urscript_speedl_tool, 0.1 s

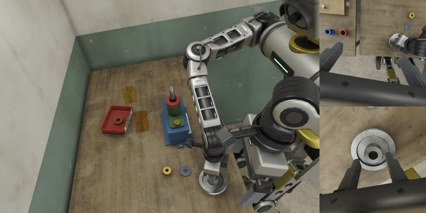R 78 802 436, 0 100 0, 29 0 96, 48. L 103 481 258, -28 96 1, 5 0 100, 110. Base. Camera 1648, -10 71 70, 99 14 0

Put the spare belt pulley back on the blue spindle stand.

speedl(in_tool([0.002, 0.003, 0.066, 0.00, 0.00, 0.00]), a=5) # right
rq_move(144) # right
speedl(in_tool([0.000, 0.000, 0.000, 0.00, 0.00, 0.00]), a=5) # left
rq_move(0) # left
set_base([0.000, 0.000, 0.00])
